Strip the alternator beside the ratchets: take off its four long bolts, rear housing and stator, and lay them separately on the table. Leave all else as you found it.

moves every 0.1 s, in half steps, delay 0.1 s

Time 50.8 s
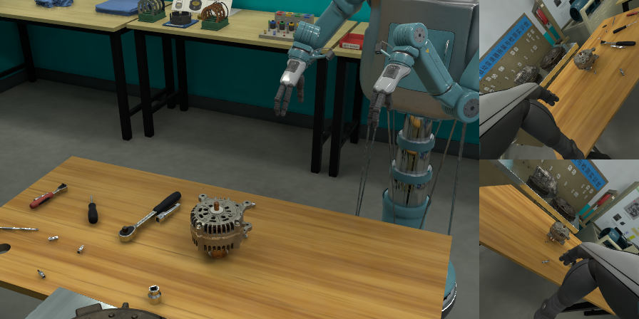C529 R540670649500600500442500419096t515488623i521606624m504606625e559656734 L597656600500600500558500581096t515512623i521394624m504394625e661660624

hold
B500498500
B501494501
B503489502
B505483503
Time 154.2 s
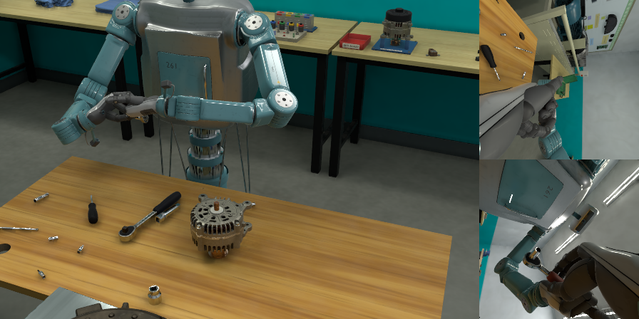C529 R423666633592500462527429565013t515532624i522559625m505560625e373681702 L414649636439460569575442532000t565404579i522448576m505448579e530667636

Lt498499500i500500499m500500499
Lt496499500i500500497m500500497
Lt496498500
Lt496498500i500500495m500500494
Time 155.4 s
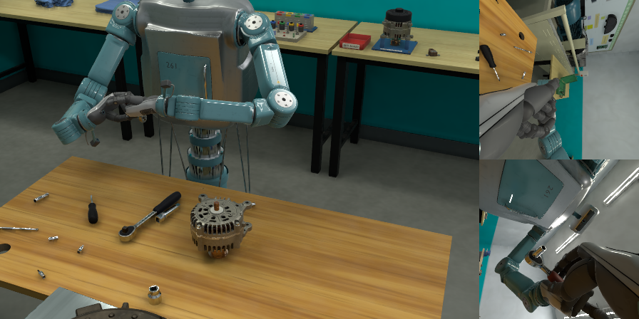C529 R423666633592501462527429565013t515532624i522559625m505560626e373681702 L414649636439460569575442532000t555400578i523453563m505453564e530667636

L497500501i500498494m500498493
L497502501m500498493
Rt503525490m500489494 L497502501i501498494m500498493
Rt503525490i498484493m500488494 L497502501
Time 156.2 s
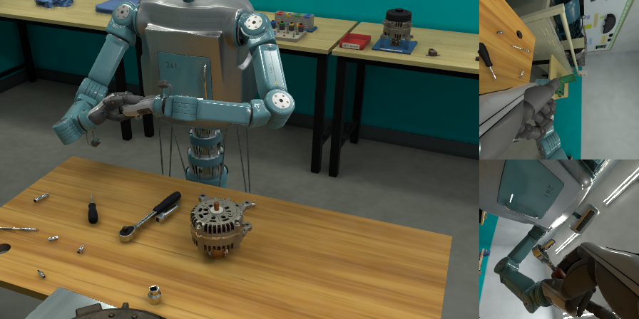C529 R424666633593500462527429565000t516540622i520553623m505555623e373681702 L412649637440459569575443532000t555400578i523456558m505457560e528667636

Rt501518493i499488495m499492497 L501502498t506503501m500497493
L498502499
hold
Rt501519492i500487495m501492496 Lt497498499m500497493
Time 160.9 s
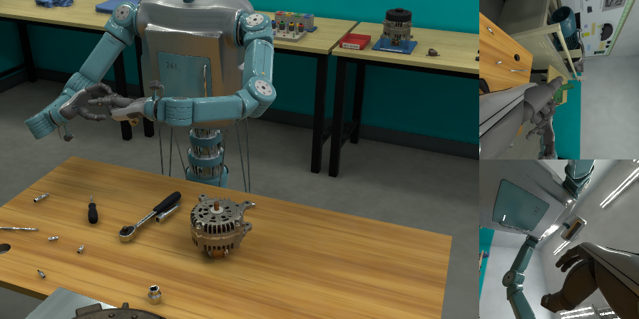C529 R400666643592500462527429565060t515509624i521584626m504584625e362679710 L412637603440460569575442532000t564404580i523457557m505459557e512654628

hold
hold
R503502497499500502500
R510506493499502506500
R517510488500506509500
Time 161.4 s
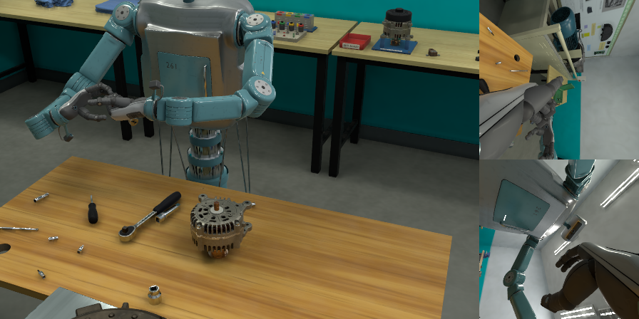C529 R401666642592501462528430565060t515509624i521584626m504584625e362679710 L412637603439460569575442532000t564404580i523457557m505459557e512654628

R522514481501508513500
R527520475499510517500
R532524468497512521500
R536530464496514524500
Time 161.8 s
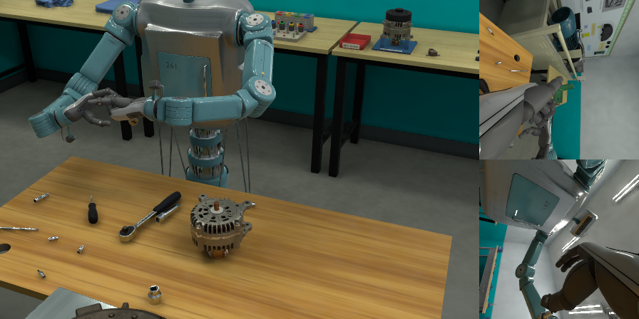C529 R405670638589510456539433564060t515509624i521584626m504584625e362679709 L412637603439460569575442532000t564404580i523457557m505459557e512654628

R538532460494516528500
R538536455490520533500
R538540449486522535500
R536540444482524540500
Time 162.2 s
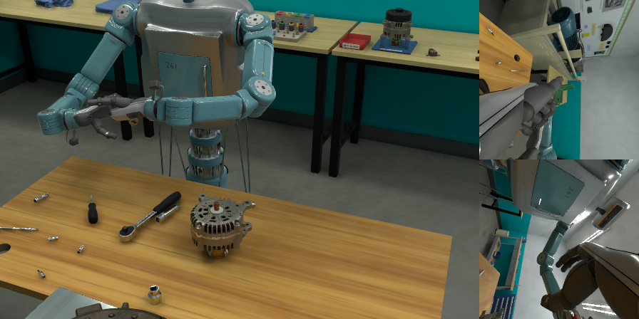C529 R413678628579525444560448561060t515509624i521584626m504584625e364679707 L412637603439460569575442532000t564404580i523457557m505459557e512654628

R532540440477524542500
R527536435469526545500
R522526431462528546500
R515514428456528548500
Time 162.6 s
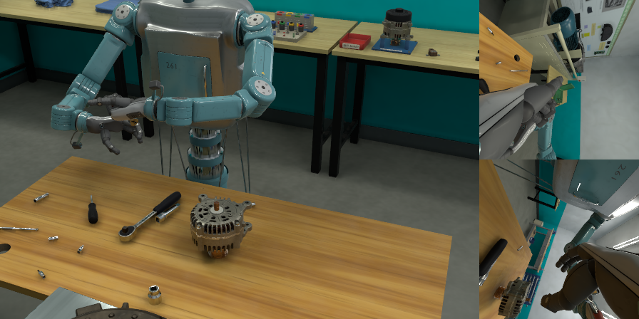C529 R419686614558534426582482555060t515509624i521584626m504584625e366679704 L412637603439460569575442532000t564404580i523457557m505459557e512654628

R510504428451528550500
R503494431449528550500
R487490441453528547500
R470494456462530545500
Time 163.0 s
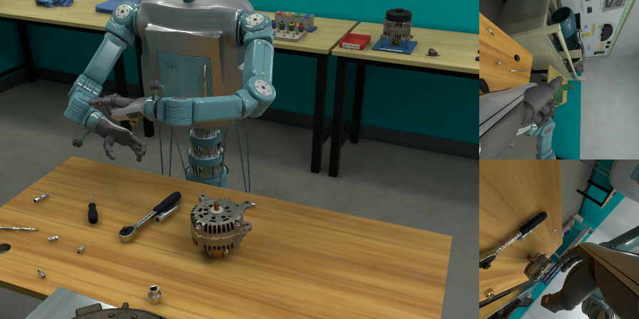C529 R420686599531520407589529536060t515509624i521584626m504584625e368678702 L412637603439460569575442532000t564404580i523457557m505459557e512654628

R450502469471532540500e479494512
R436508482478534534500e473494521
R429510492481534529500e471496526
R432506500480532524500e471498531
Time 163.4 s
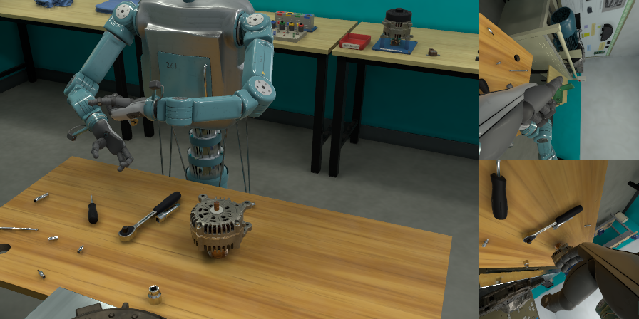C529 R407686592505505400582557507060t515509624i521584626m504584625e365677704 L412637603439460569575442532000t564404580i523457557m505459557e512654628

R438498507477528522500e471498531
R448494514476522520500e473498532
R457494518477516516500e475500531
R467490520476512514500e480500530
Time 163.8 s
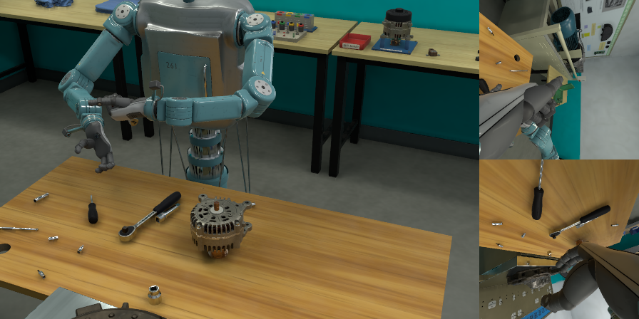C529 R395685594487488402571568482060t515509624i521584626m504584625e359676710 L412637603439460569575442532000t564404580i523457557m505459557e512654628

R478482521474508515500e481498529
R490462522468500518500e482496525
R505444522461490524500e483496523
R520426524456484529500e485494519
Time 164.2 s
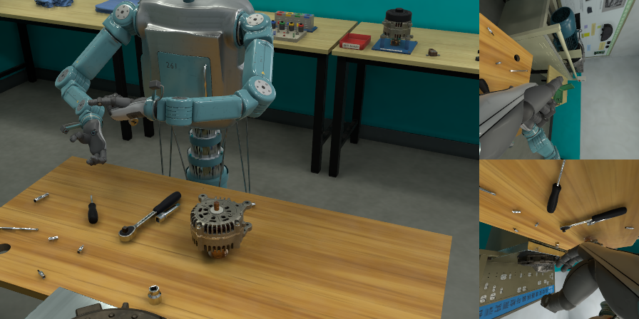C529 R391678599487466407562570465060t515509624i521584626m504584625e354676716 L412637603439460569575442532000t564404580i523457557m505459557e512654628

R533420530454478534500e486492518
R543424537454474539500e486492516
R548436544459472543500
R553452548464472545500
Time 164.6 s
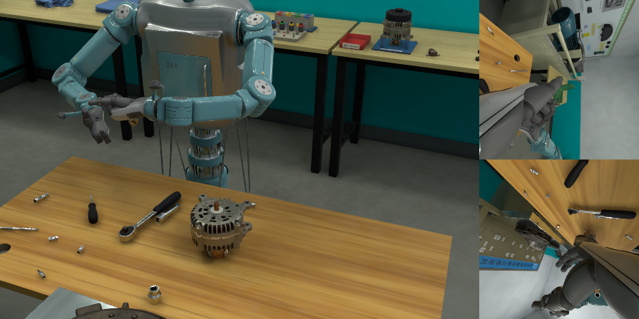C529 R399662606514438423552571452060t515509624i521584626m504584625e351674720 L412637603439460569575442532000t564404580i523457557m505459557e512654628

R554464551469472545500
R551480552473472545500e489494515
R546494549477474547500e491498516
R539510544480478548500e492496514
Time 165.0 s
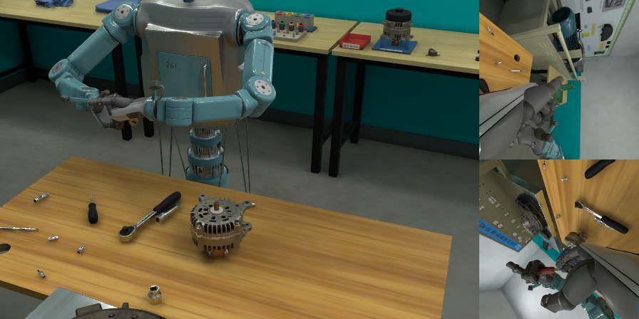C529 R412655618549434444538575446060t515509624i521584626m504584625e347672723 L412637603439460569575442532000t564404580i523457557m505459557e512654628

R534516542483482547500e492494512
R527522536488484547500e492494512 Lt497499500
R520528533490488546500e492494512
R512532527492490542500e491492509
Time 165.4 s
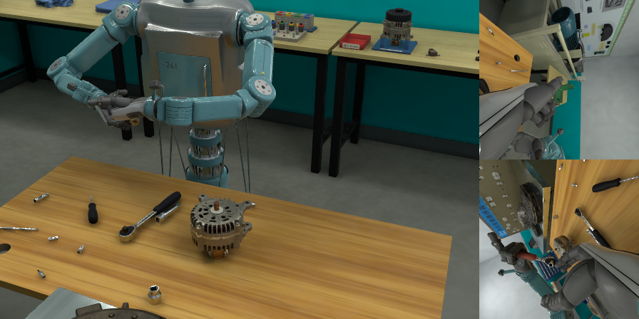C529 R419660627576450458519579441060t515509624i521584626m504584625e345670726 L412637603439460569575442532000t563404580i523457557m505459556e512654628

R504532521493492541500e491492509
R499530517494494539500e492492507
R494530513495498535500e494494508 Lt498499499
R491528511494500532500e494494508 Lt496498499
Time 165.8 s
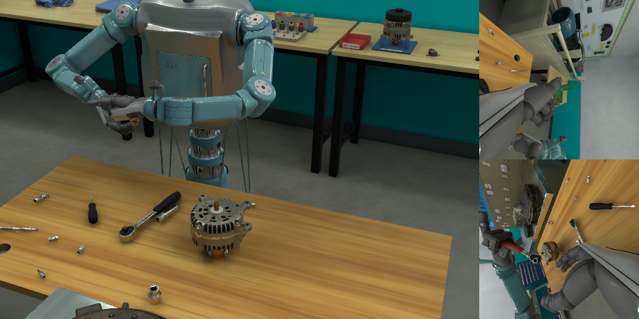C529 R420667632589473464499578437060t515509624i521584626m504584625e344669728 L412637603439460569575442532000t561403579i523457557m505459556e512654628

R488524508496502529500e495494506 Lt495498499
R487520505497502525500 Lt496498499
R488516503496502523500
R488512501498502519500
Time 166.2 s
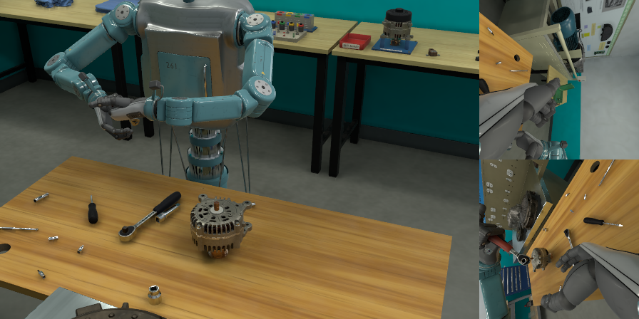C529 R418673633593490464482574435060t515509624i521584626m504584625e342667730 L412637603439460569575442532000t556401578i523457557m505459556e512654628

R490510502498502514500
R491508500500502511500
R496506500499502506500
hold
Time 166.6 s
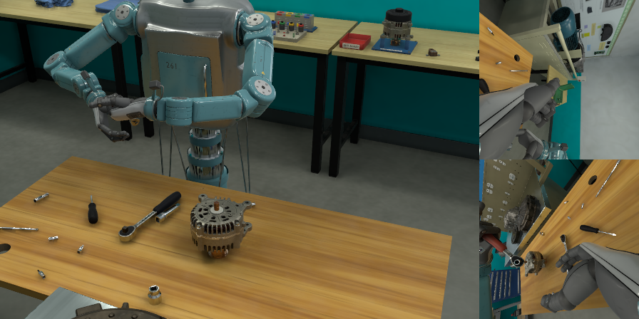C529 R416676633593499462474571435060t515509624i521584626m504584625e342667730 L412637603439460569575442532000t556401578i523457557m505459556e512654628

R500500500499500502500
hold
hold
hold
B501504500
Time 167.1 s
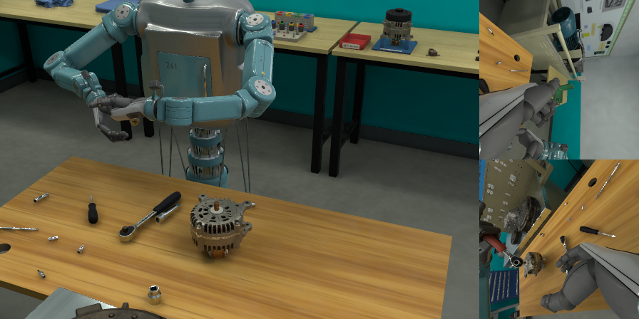C529 R416676633592500462473571435060t515509624i521584626m504584625e342667730 L412637603439460569575442532000t556401578i523457557m505459556e512654628

B503512500
B505523500
B508533500
R503500499 B510542500
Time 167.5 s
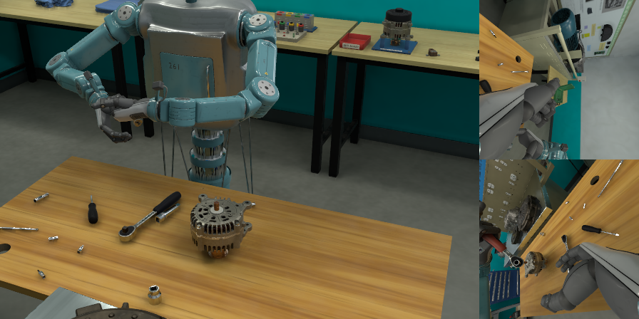C529 R419676630592500462473571434060t515509624i521584626m504584625e346667727 L415637601439460569575442532000t556401578i523457557m505459556e516654625

B512549500
B513556500
B514561500
B515564500
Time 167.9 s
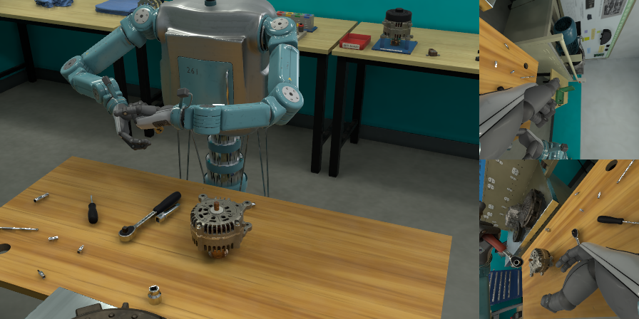C529 R437676618592500462473571434060t515509624i521584626m504584625e363667715 L433637588439460569575442532000t556401578i523457557m505459556e534654613

B516565500
B516564500
B515562500
B514559500
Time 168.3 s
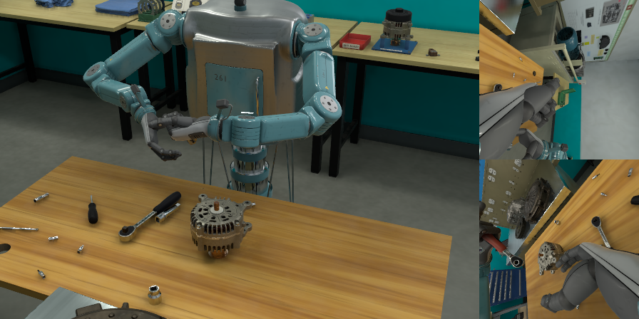C529 R461676601592500462473571435060t515509624i521584626m504584625e387667698 L457637570439460569575442532000t556401578i523457557m505459556e557654596

B512555500
B511548500
B509540500
B508531500
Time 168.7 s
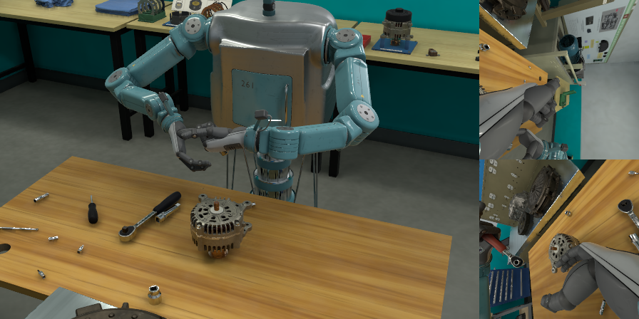C529 R482676586592500462473571435060t515509624i521584626m504584625e407667683 L478637556439460569575442532000t556401578i523457557m505459556e578654581

B505521500
B503511500
hold
hold
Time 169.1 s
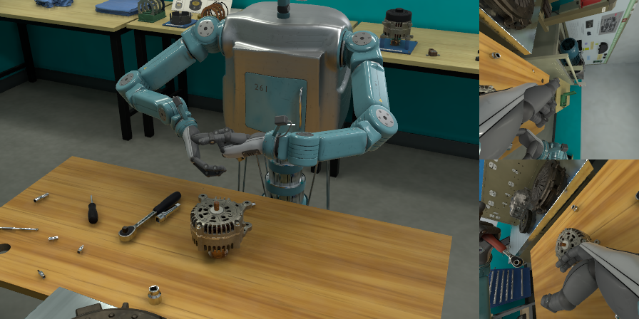C529 R490676580592500462473571435060t515509624i521584626m504584625e416667677 L486637550439460569575442532000t556401578i523457557m505459556e586654575

hold
hold
hold
R490500508t500507500i500495500m500495500 L501502498496502500500
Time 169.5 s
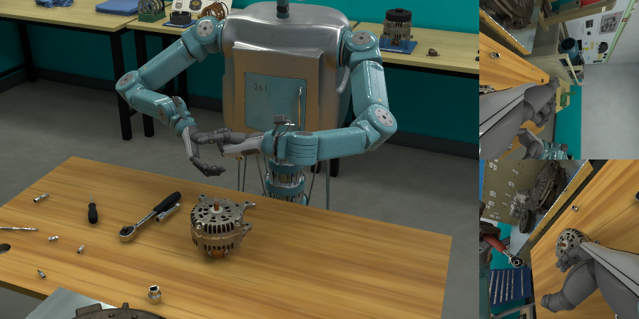C529 R489676580592500462473571434060t515509624i521584626m504584625e415667677 L486637550439460569575442532000t556401578i523457557m505459556e586654575

R479500517t500512500i500490500m500489500 L502506496490504498500
R465500530501502498500i500489500 L502510495480508495500
R457502538503502497500t500507500i499496500m500498500 L503516493471510496500
R453506540507506494500t500499500i500498499m500499500 L502516490467512496500
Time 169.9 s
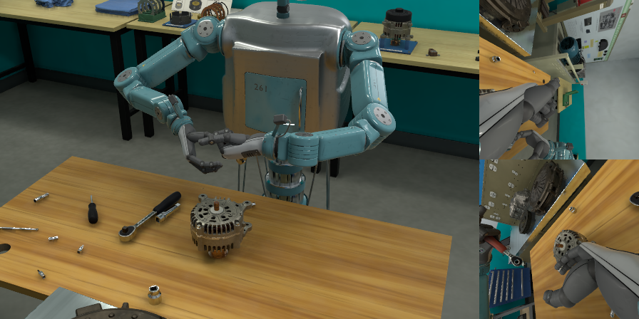C529 R485676584592500461473571435042t515518624i521575626m504575625e413664682 L486638550441466573575444534000t556401578i523457557m505459556e584652575

R456510535510512492500t500499500i500497499 L503520488465512495500t499500500
R465514524515516487500t501510498i500490498m500495499 L505520489463514494500
R477516512516520483500t500501500i500499500m500498500 L505520489463514494500
R484518506520522480500t500506500i500498500m500497500 L505518489463514494500
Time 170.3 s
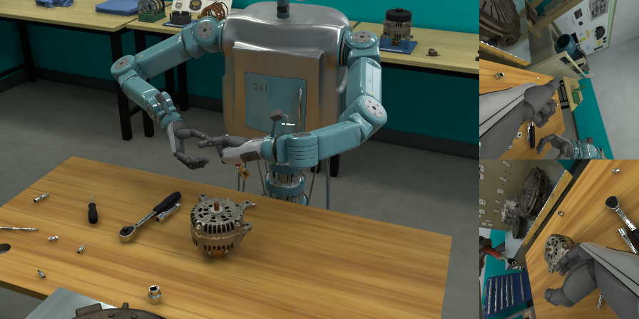C529 R476677590589497454473577442036t515521624i521570625m504573625e410658692 L487643548448487584577451541000t555401578i523457557m505459556e577646573

R485518504522522481500t499497501i500504501m500501500 L505520489463512494500
R485516504522524481500 L504520491463512494500
R488516503520524480500m500501500 L504520491463514494500
R488518503520524480500 L504518491463514494500
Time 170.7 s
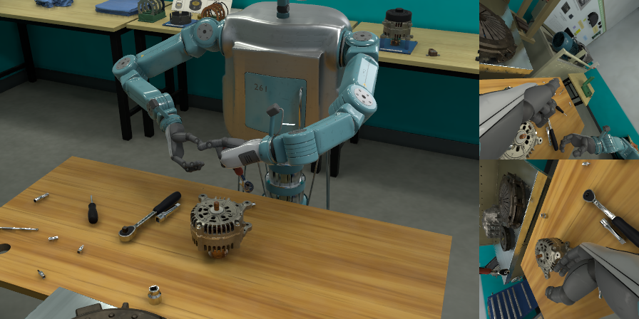C529 R472681591579494439476588459034t515523624i521571625m504572625e410660696 L489649546456512589579459545000t555401578i523457557m505459556e570639573

R488518503522524481500 L503518493462514496500
R488516503522524481500 L503520493462514496500
R488516503522522481500 L503520493463514494500
R488518503522522481500 L503520493463514494500
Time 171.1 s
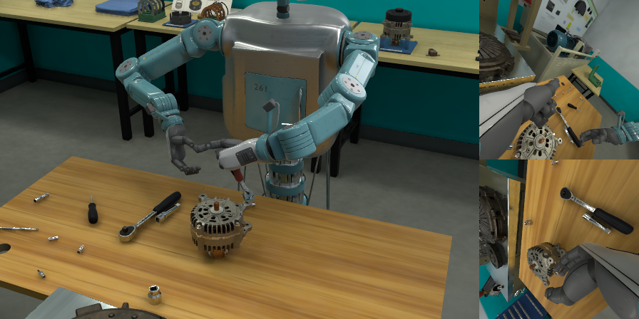C529 R469685591566494426483596477035t515522624i521572625m504572625e412663698 L490654544465537586583469547000t555401578i523457557m505459556e563632575

R488516503522524481500 L505520494463512494500
R488514501519522482500 L505520494463512494500
R492512503515518485500 L505522494463514494500
R493508501511512490500e501500498 L502520495462514496500
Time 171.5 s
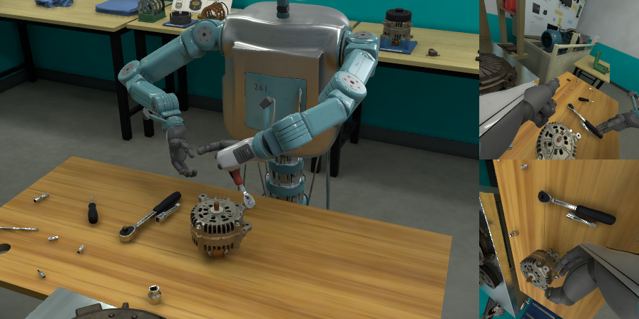C529 R466688591553498415494600494035t515522624i521572625m504572625e414666699 L491659542475560576586478545000t555401578i523457557m505459556e565632574

R496506500508508493500 L504520495462512496500
L507520494463512494500e533502491
R500500500 L505522494463514494500e527500493
L502522495462514496500e527502493
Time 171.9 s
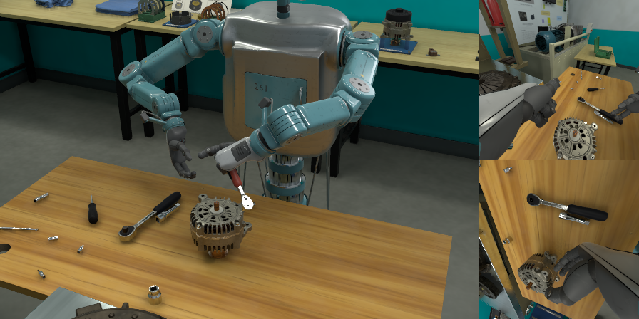C529 R465690591547500412500600500035t515522624i521572625m504572625e414666698 L493665540485579559590487541000t555401578i523457557m505459556e570633573

L504522495462514496500
L506520496465512495500
L506522496465512495500
L503524497462514496500
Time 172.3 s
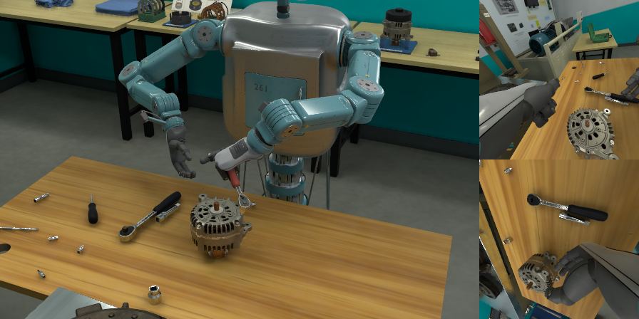C529 R465689591547500412500600500035t515522624i521572625m504572625e414666698 L494670538492593537594494535000t555401578i523457557m505459556e576633571

L506524496462514496500
L505522498465512495500
L503518497469510495500
L503514497477508496500
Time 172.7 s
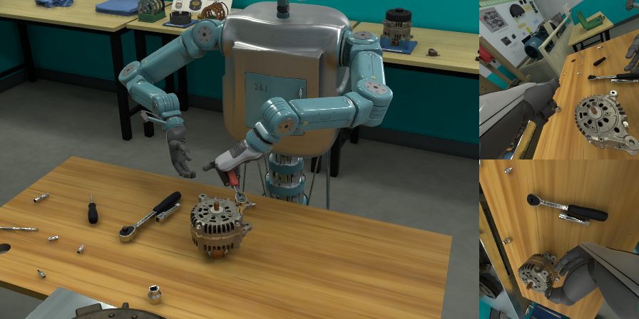C529 R465689591547500412500600500035t515522624i521572625m504572625e414666698 L495675537498599512596499527000t555401578i523457557m505459556e581635571

L503510499485506500500
hold
hold
hold
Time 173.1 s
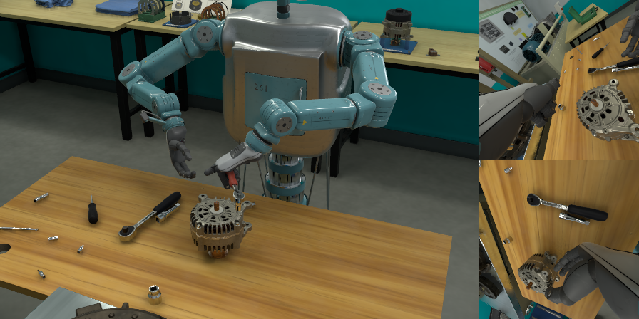C529 R465689591547500412500600500035t515522624i521572625m504572625e414666698 L496678536499600500597500522000t555401578i523457557m505459556e584636571

R502510495 L505504504498504499500
R507522490 L511510514497510501500
R512536479 L519518526498518504500
R518548471 L525526537498524505500
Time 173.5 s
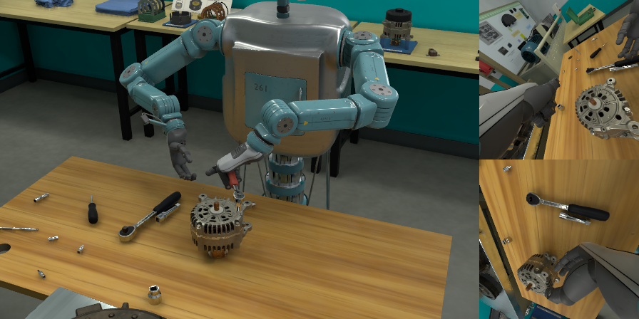C529 R465692590547500412500600500035t515522624i521572625m504572625e415668698 L497679537499600499598501519000t555401578i523457557m505459556e585637571

R523550460500502500500 L532534545497530507500
R525546454 L538540552496536509500e556530508
R527532451 L539542555496538509500e554530511
R526518452 L538542557496538509500e551532514
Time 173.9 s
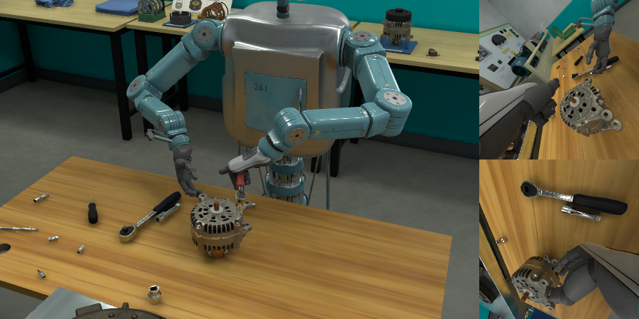C529 R470701582546500411500600500035t515522624i521572625m504572625e422677691 L503686546494600498600506498000t555401578i523457557m505459556e596643572

R521506459 L538540557498536510500e545532516
R517502468 L538542557499536508500
R512500479 L538542557497538507500
R506500487 L539542555496538509500
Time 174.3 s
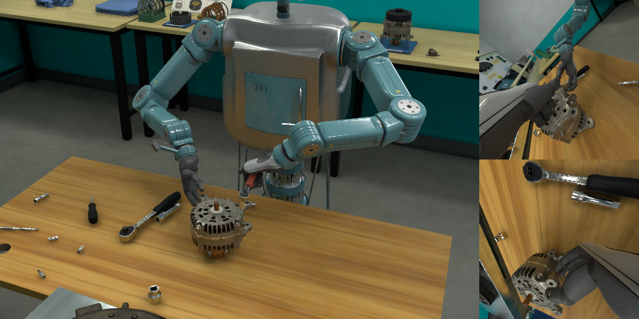C529 R474704573546500411500600500035t515522624i521572625m504572625e427681682 L511694558486599498595512471000t555401578i523457557m505459556e606650575

R502500495 L535536549496534509500
L529530542497528507500
L521522531498520504500
L513514519499514502500
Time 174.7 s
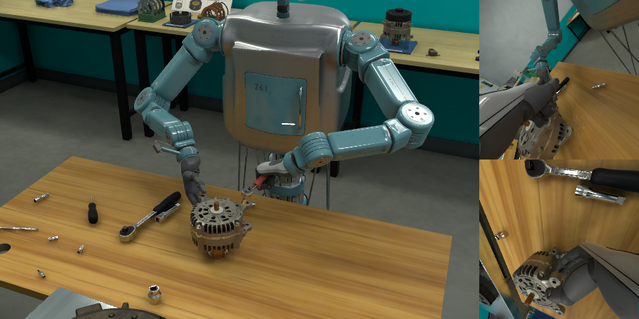C529 R475704571546500411500600500035t515522624i521572625m504572625e428682680 L518702569480598499584517448000t555401578i523457557m505459556e612655579

hold
L502500501
L500500500
hold
hold
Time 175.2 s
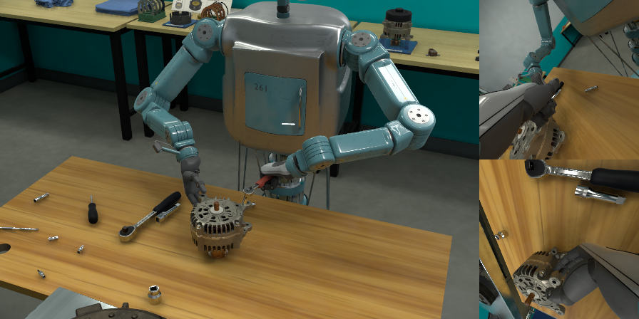C529 R475704572546500411500600500035t515522624i521572625m504572625e428682680 L519704571479598500581517443000t555401578i523457557m505459556e613656580

L500498500
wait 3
Rt500505500i500496500m500496500
hold
Rt500505500i500495500m500496500
Rt500504500i500495500m500496500
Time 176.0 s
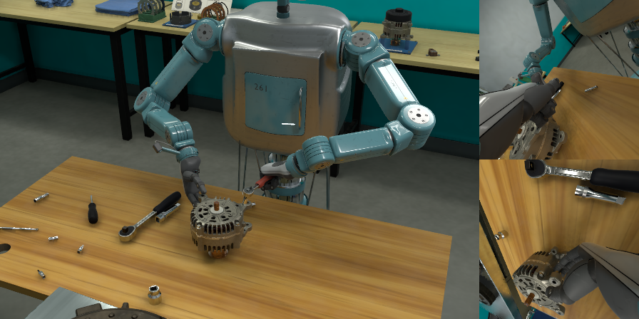C529 R475704572546500411500600500029t515525624i521569625m504570625e428682680 L519704571479598500581517443000t555401578i523457557m505459556e613656580

Rt500504500i500495500m500496500
Rt500504500i500498500m500496500
Rt500504500i500501500m500495500
Rt500504500m500501500
